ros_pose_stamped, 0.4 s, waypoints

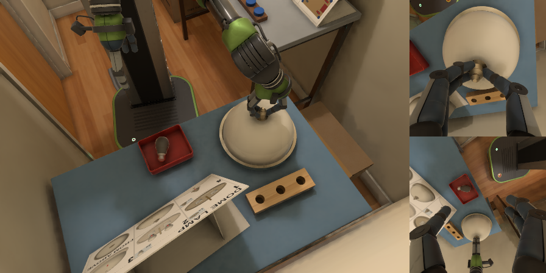R 418 52 331, 0 0 -100, -99 17 0, 100, tips 0 -59 146, 12 58 147, -12 58 147. L 516 389 148, -3 -8 -100, 23 97 -9, 13, tips 0 16 144, 12 -13 146, -12 -16 146. Base. Camera 933 168 868, -46 5 -89, 20 98 -5
right_pose: {position: {x: 0.4180, y: 0.0521, z: 0.3306}, orientation: {x: 0.644, y: -0.765, z: -0.001, w: 0.002}}
right_gripper: {position: 0.0995}
right_thumb: {thumb_x: 0.0000, thumb_y: -0.0589, thumb_z: 0.1457}
right_index: {index_x: 0.0115, index_y: 0.0576, index_z: 0.1467}
right_middle: {middle_x: -0.0115, middle_y: 0.0579, middle_z: 0.1465}
left_pose: {position: {x: 0.5156, y: 0.3887, z: 0.1478}, orientation: {x: -0.118, y: -0.992, z: 0.042, w: 0.009}}
left_gripper: {position: 0.0129}
left_thumb: {thumb_x: 0.0000, thumb_y: 0.0155, thumb_z: 0.1441}
left_index: {index_x: 0.0115, index_y: -0.0131, index_z: 0.1456}
left_middle: {middle_x: -0.0115, middle_y: -0.0159, middle_z: 0.1456}
base: {forward: 0.0000, left: 0.0000, turn_left: 0.000}

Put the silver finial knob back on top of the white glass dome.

right_pose: {position: {x: 0.4182, y: 0.0521, z: 0.3305}, orientation: {x: 0.644, y: -0.765, z: -0.001, w: 0.002}}
right_gripper: {position: 0.1000}
right_thumb: {thumb_x: 0.0000, thumb_y: -0.0591, thumb_z: 0.1456}
right_index: {index_x: 0.0115, index_y: 0.0576, index_z: 0.1465}
right_middle: {middle_x: -0.0115, middle_y: 0.0582, middle_z: 0.1465}
left_pose: {position: {x: 0.5173, y: 0.3898, z: 0.1476}, orientation: {x: -0.406, y: -0.913, z: 0.031, w: 0.015}}
left_gripper: {position: 0.0000}
left_thumb: {thumb_x: 0.0000, thumb_y: -0.0074, thumb_z: 0.1334}
left_index: {index_x: 0.0115, index_y: 0.0026, index_z: 0.1387}
left_middle: {middle_x: -0.0115, middle_y: 0.0051, middle_z: 0.1358}
base: {forward: 0.0001, left: -0.0001, turn_left: 0.000}
